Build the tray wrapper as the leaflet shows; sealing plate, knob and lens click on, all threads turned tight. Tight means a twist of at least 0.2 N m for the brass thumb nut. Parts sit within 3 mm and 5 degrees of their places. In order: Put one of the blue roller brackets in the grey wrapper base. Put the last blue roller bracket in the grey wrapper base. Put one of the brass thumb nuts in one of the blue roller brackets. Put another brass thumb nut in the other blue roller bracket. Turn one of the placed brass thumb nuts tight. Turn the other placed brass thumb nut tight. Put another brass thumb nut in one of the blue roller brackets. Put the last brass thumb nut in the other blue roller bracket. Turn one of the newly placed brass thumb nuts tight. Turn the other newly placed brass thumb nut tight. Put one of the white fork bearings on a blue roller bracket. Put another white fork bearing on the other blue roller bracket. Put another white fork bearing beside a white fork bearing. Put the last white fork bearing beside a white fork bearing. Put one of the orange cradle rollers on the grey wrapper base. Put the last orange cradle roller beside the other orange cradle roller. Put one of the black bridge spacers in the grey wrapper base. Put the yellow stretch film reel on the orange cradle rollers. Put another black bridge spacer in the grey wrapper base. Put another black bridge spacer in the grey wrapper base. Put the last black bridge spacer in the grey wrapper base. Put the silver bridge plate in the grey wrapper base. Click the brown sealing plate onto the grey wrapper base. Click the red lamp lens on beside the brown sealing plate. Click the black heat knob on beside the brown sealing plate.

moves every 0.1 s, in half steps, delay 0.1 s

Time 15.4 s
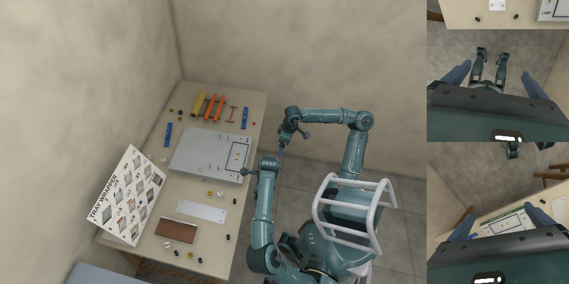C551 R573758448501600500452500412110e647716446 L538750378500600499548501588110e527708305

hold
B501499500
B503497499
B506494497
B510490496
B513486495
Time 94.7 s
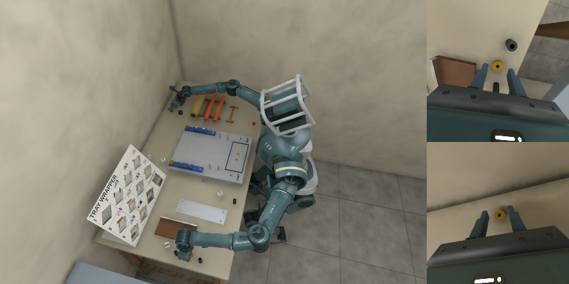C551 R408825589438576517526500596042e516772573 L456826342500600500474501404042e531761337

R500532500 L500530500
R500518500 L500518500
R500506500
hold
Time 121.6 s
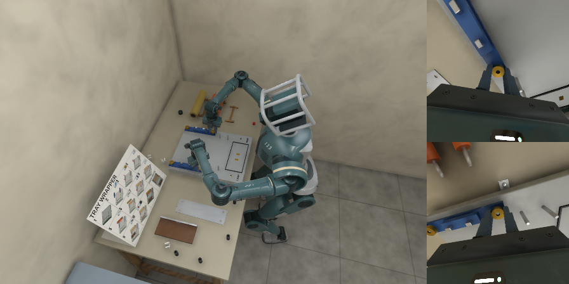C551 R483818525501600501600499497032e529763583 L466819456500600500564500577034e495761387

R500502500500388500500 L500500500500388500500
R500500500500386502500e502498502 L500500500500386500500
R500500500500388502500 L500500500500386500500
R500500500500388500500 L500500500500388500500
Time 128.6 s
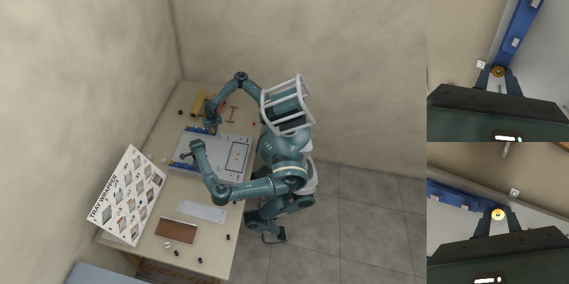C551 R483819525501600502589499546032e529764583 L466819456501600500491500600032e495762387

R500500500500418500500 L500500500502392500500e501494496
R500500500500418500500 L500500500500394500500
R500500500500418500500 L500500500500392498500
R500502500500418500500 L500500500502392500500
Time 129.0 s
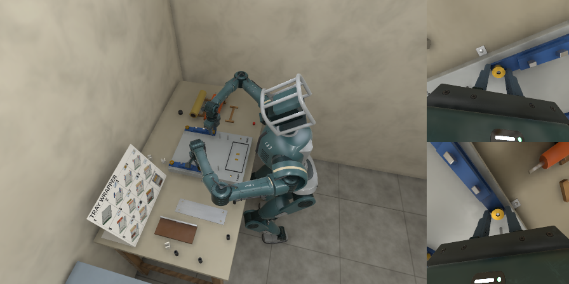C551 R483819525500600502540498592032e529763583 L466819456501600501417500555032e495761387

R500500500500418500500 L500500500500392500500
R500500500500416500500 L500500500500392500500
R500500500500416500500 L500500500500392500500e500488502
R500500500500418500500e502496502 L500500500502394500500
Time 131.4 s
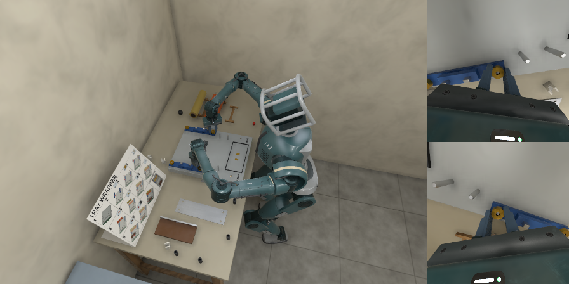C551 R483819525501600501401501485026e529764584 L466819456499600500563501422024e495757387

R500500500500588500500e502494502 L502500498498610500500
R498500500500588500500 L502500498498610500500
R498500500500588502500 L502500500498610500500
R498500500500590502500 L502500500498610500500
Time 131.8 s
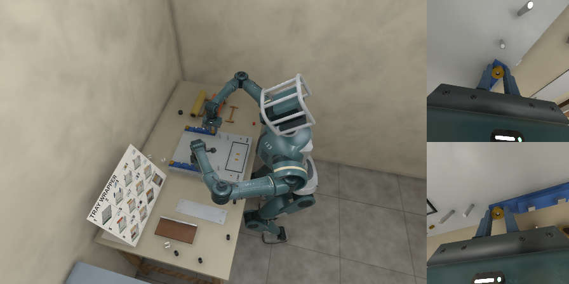C551 R484819525501600501416500555026e529764584 L466819456499600501478501402024e495758387

R498500500500590502500 L502500500498610500500
R498500500500588502500 L502500500498610500500
R498500500500588502500e498494498 L502500500498610500500e502500498
R496500501500588502500 L502500500500610502500
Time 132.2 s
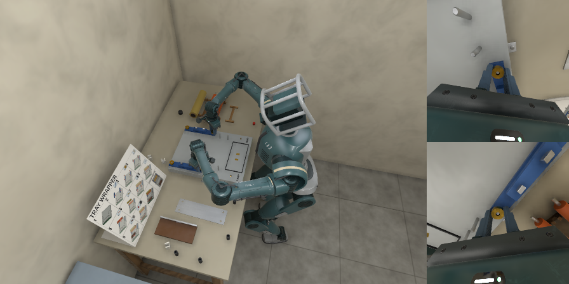C551 R484819525501600501459499591026e529764584 L466819456500600501421501439024e495759386

R496500501500590502500 L502500502500610502500
R496500501500590502500 L502500502498610500500
R496500501502590502500 L502500502498612500500
R496500503502588502500 L504500501500612500500
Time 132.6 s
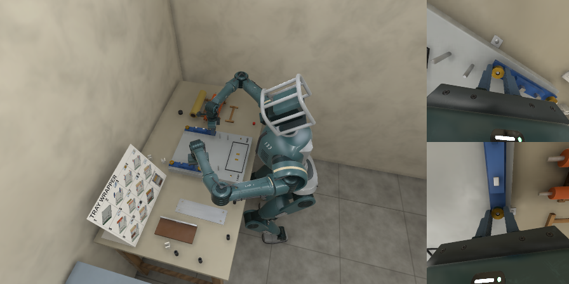C551 R484819524501600501531498595026e529764584 L466819456500600501403500523024e495760386

R496500503500588502500e502494502 L504500501500610500500
R496500503500590502500 L504500501500610500500
R498500502500590500500 L504500501500610500500
R500500500500590500500 L504500501500612500500
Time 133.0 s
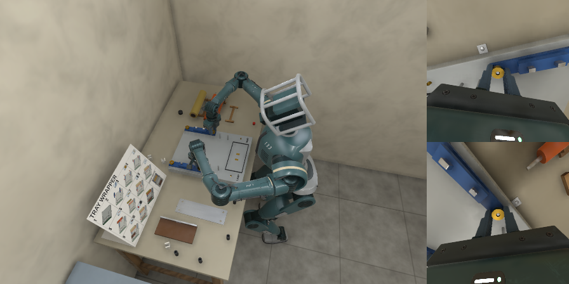C551 R483819525500600501583499556024e529764584 L466819456501600501447500585026e495762387

R502500500500584500500 L504500499500610500500
R500500500500470500500 L500500498500464500500
L498500498
hold
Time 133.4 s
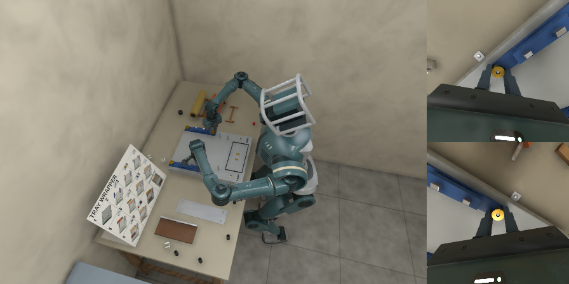C551 R483819525500600501580499560024e529764584 L466819456501600501443500582025e495762387

hold
hold
R500500500500536500500
R500500500500574500500
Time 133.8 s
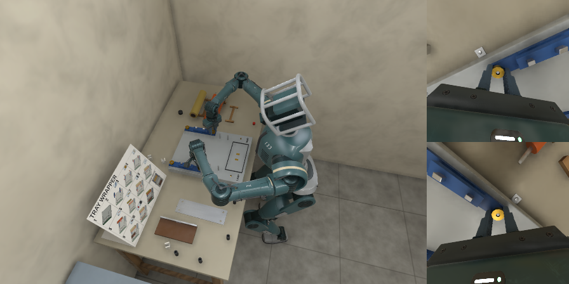C551 R483819525500600501585499553024e529764584 L466819456501600501442500582024e495762387

R500500500500592500500e500496500
R500500500500492500500
L500500500
hold
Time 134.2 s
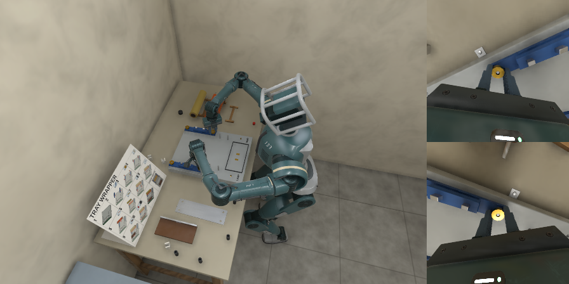C551 R483819525500600501591499542025e529764584 L466819456501600501442500582024e495762387

hold
hold
R500500500500500500511 L500500500500500500511
hold
hold
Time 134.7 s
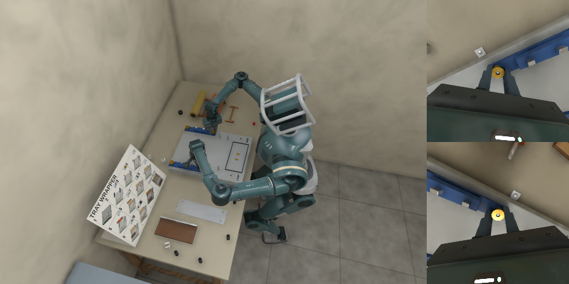C551 R483819525500600501591499542035e529764584 L466819456501600501442500581036e495762387

hold
L500500500500498500500
R500496500 L500500500500480500500
R500490500 L500500500500456500500
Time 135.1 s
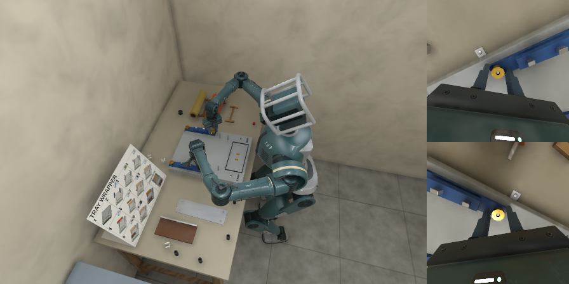C551 R483819525500600501591499542035e529764584 L466819456501600501437500578035e495762387

R500476500500500500503 L500500500500440500500
R500462498500498500500 L500500500500438500500
R490460492498492502500 L500496500500458500500
R477466486499484504500 L500492500
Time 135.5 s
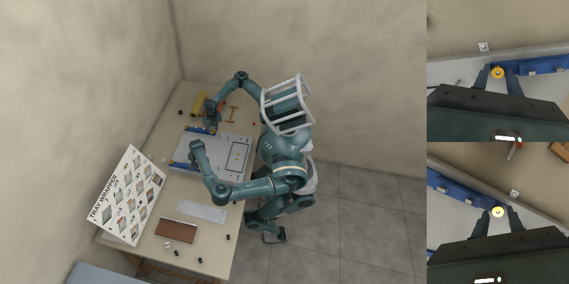C551 R482812524499600501590500544038e528762583 L466819456500600501412500548035e495761387

R459478476499476506500 L500478500
R442486464498468511500 L500464500500500498505
R435492460498466513500 L507464493500494498500
R433496458498464513500 L513476483500486500500
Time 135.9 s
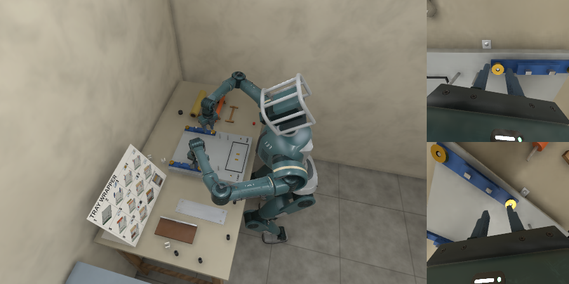C551 R471809518493600499578506562038e521761577 L466813456501600501411501545040e495759386

R430500457500464512500 L522486467500478500500
R430504457500464512500 L532494455500472500500
R430506457501464514500 L539502450500468500500
R430506457501464514500 L542506445498464500500
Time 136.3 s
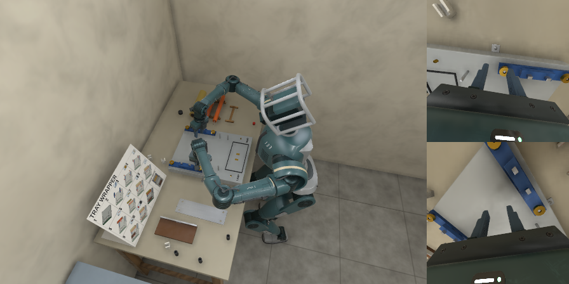C551 R456809508485599496557511581038e512762568 L473811447500600501404500527040e498757376

R430506457503464514500 L542510443498464500500
R430508457503464516500 L542510443500464500500
R431510459505464515500 L544512444500464498500
R431510459505466515500 L544512444500464498500
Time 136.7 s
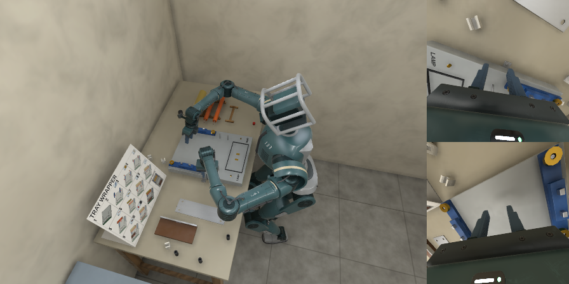C551 R443811500478597494535514592038e504763558 L481813437500600501400500504040e505758363

R431510459505466515500 L542514445500464500500
R430510457505466515500 L540514445500464500500
R431510459507466515500 L535512452500468498500
R431512459507466517500 L529510460498474498500e530498468
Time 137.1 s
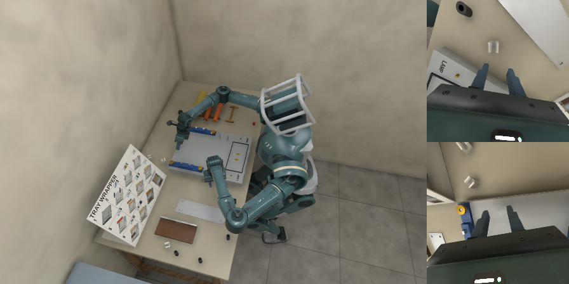C551 R426813490469595491506511599038e498764546 L491816424500600501403500474040e513760352

R433514458507466517500e482504440 L519506474498484500500
R433514458509466517500 L511502486500490500500
R438510463509470515500 L505500493
R449512469509476513500
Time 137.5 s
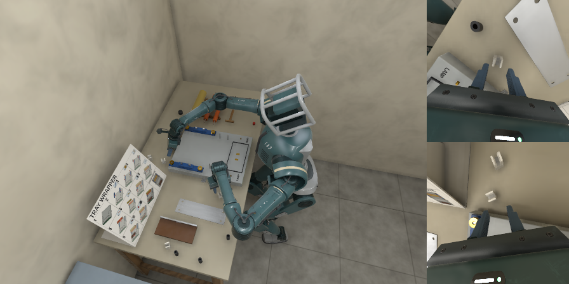C551 R413815481462592489480504598038e494766532 L493817420500600500406500466040e517760348

R466508480504484509500
R479504488503490506500
hold
hold
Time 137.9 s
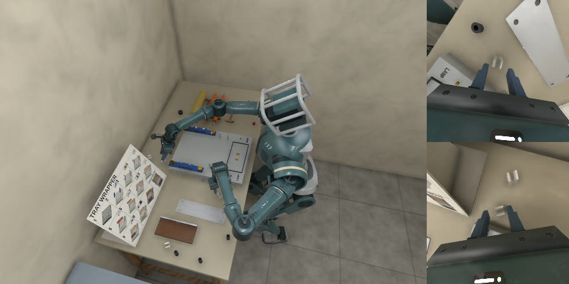C551 R407816478459590488472500596038e494767525 L493817420500600500406500466040e517760348

hold
R498500500
hold
hold
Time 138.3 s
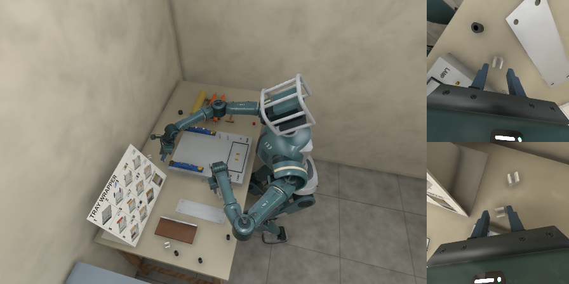C551 R407816478459590488472500596038e493767525 L493817420500600500406500466040e517760348

hold
R498522502500498502500 L502522500500498498500
R499542504502496502500 L502544500
R499552504 L500550500500498498500
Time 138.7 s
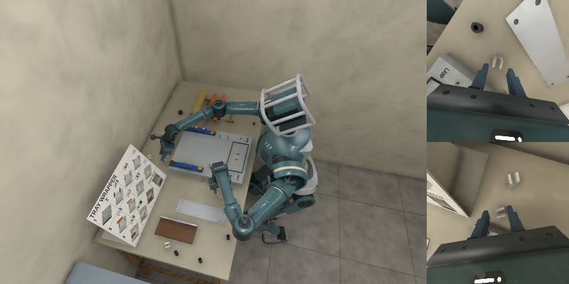C551 R407821478458590488470499596038e494769525 L494821420501600500406501465040e516762348

R498544500500498500474 L500544500498498500474
R500532500 L500530500
R500520500 L500518500500500500500
hold
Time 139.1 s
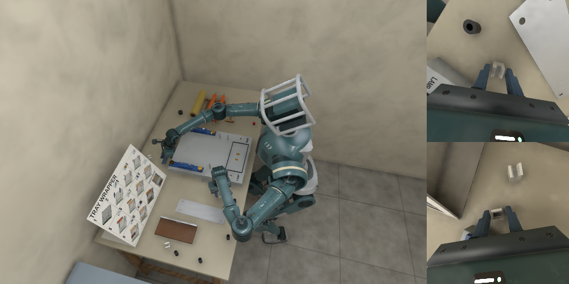C551 R407828479458590487470499595022e494773524 L494828420501600499406501465024e516765349

hold
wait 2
R500496500 L500496500
R502488502 L500488502
R505470507500502500500 L496470509500502500500
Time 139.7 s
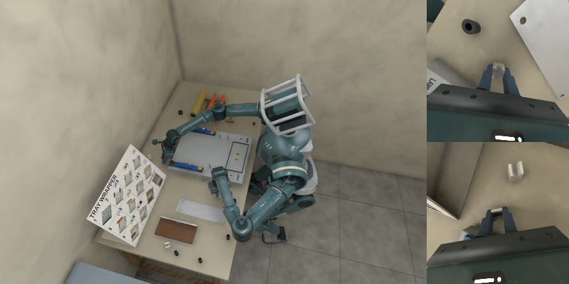C551 R407827479459590488470499595021e494772525 L494827420501600499406501465023e516765349

R513454516500504500500 L488454521500506500500
R529444535500508500500 L475448540500510502500
R548444556500512500500 L467454551500512502500e463468548
R561446572500512500500 L469468549500510500500e466476545
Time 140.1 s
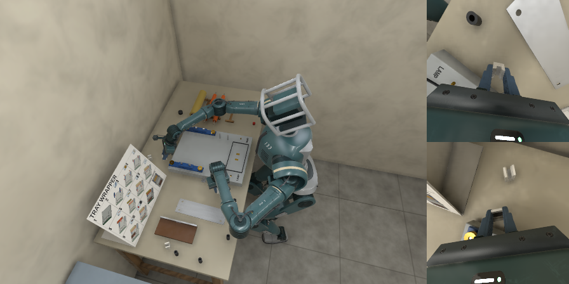C551 R411818484458590490474499597021e496766538 L490818426500600500405500470023e510759356

R566452577500512498500 L478486533500506500500
R568458578500512498500 L489496516
R571462580500512498500
R571466580500514500500
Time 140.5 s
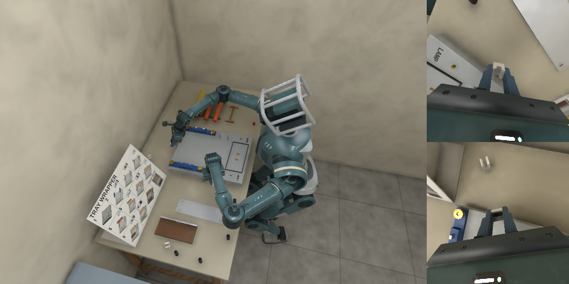C551 R426808500457590493483500598021e505761559 L486815432500600499404500473023e507758360

R571472582500514500500
R571476584500512498500
R571480584500512498500
R568488578500512500500
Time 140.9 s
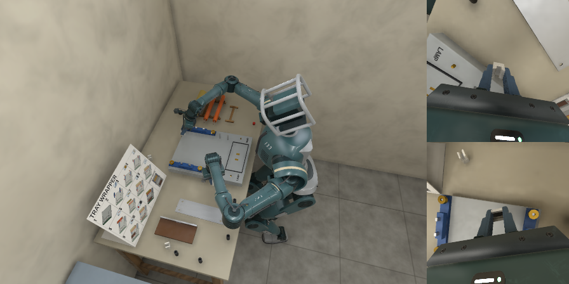C551 R443802520456590497493500600021e519760575 L486815432500600499404500473023e507758360

R561496570500512500500e568500554
R543502551500508500500e550498535
R527504531500504500500
R513504514
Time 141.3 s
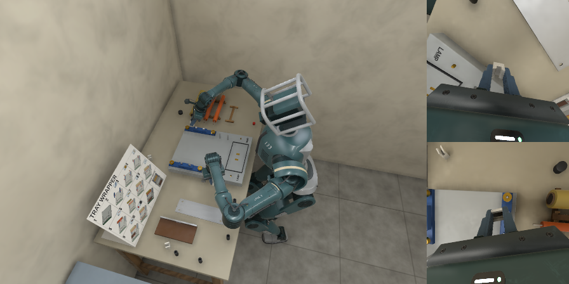C551 R452802530456590499499500600021e530760584 L486815432500600499404500473023e507758360

hold
hold
hold
B501502498
B503506493
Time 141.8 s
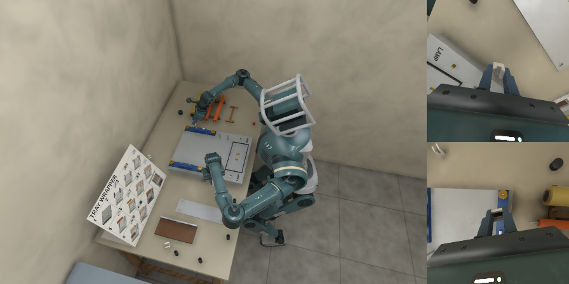C551 R453802531456590499500501600021e531760584 L486815432500600499404500473023e507758360

B506513486
B510520479
B513526472
B515530468
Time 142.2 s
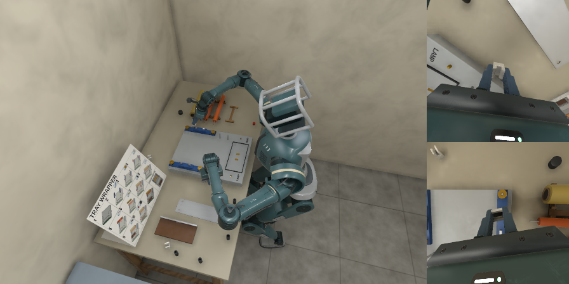C551 R453802531456590501504501600021e534760579 L482815430500600499402500478023e497758357

B516533465
R500500500 B517534463
B517533463
B516531466
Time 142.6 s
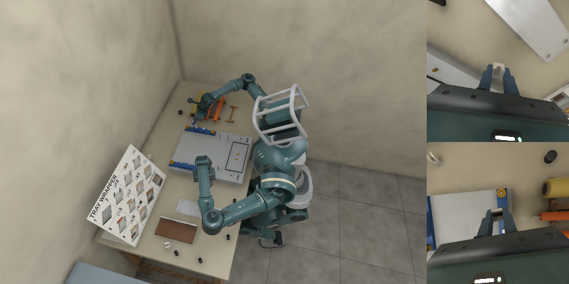C551 R454802531456590507516500599021e540760570 L470815427500600499401500490023e479758353

B514528469
B512523474
B509517481
B505511489
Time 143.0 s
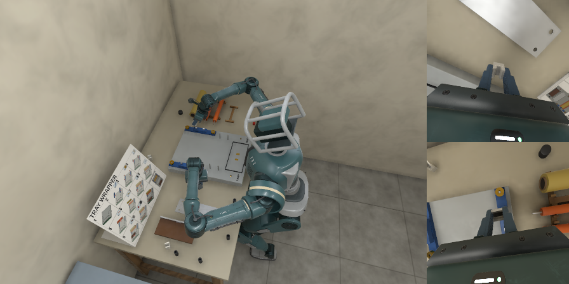C551 R455802530457590510524500597021e543760563 L462815426500600499400500498023e465758351

hold
L502500500
hold
hold
